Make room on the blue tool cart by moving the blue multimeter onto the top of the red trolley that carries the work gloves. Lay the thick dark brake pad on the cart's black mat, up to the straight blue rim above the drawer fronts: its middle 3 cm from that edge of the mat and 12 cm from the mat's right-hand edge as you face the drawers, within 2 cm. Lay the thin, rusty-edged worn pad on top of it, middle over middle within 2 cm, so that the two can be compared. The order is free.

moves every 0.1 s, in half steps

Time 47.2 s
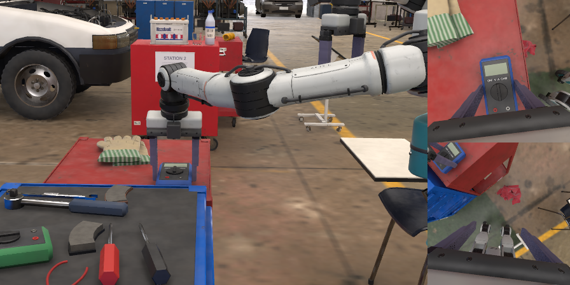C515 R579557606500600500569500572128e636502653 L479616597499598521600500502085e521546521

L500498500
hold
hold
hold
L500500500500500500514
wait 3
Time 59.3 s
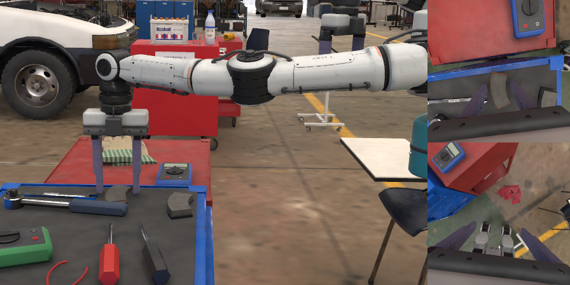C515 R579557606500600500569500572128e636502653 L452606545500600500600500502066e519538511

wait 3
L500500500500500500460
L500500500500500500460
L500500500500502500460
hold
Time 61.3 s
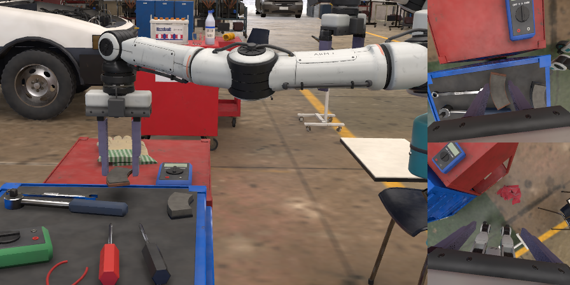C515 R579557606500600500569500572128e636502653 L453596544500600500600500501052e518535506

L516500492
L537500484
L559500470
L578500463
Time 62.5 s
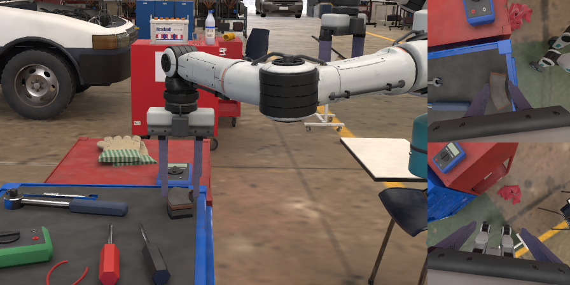C515 R579557606500600500569500572128e636502653 L486602529500600500600500501052e529535468

hold
L500502500
hold
hold
L500502500500500500514
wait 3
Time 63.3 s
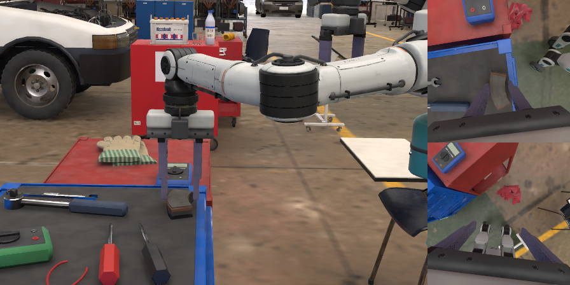C515 R579557606500600500569500572128e636502653 L486602529500600500600500501052e529536468

hold
hold
L500490500
L500474500
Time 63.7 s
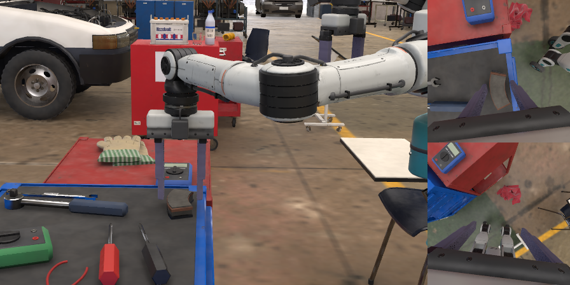C515 R579557606500600500569500572128e636502653 L486603529500600500600500501066e529536468

L500450500501500502500
L500426500504500502500
L500414500505500504500
L500416500507500503500
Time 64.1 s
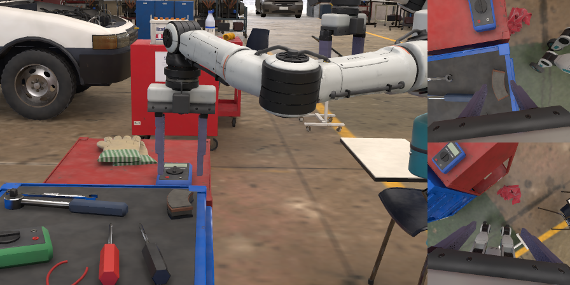C515 R579557606500600500569500572128e636502653 L486587529498600502600502501066e530533467

L500432500507500503500
L500452500
L500474500
L500490500500500500500
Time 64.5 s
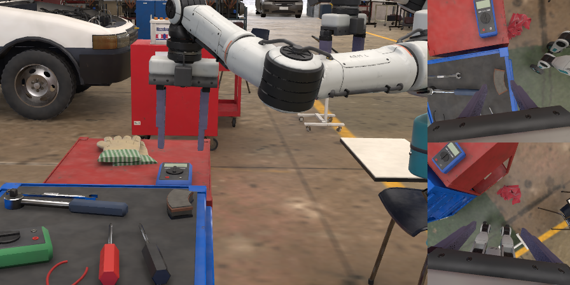C515 R579557606500600500569500572128e636502653 L486576529497600505600503501066e530531467

hold
hold
hold
hold
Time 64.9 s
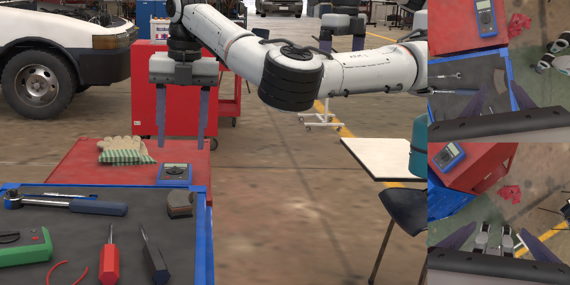C515 R579557606500600500569500572128e636502653 L486576529496600506600504501066e530531467

hold
hold
hold
hold
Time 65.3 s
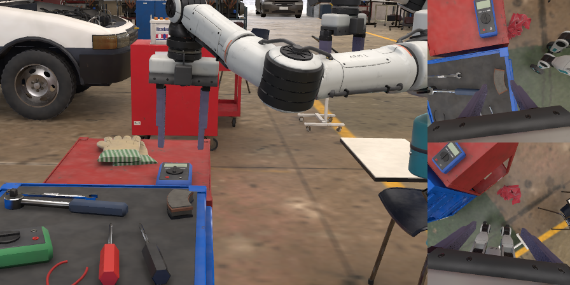C515 R579557606500600500569500572128e636502653 L486576529496600505600503501066e530531467

done
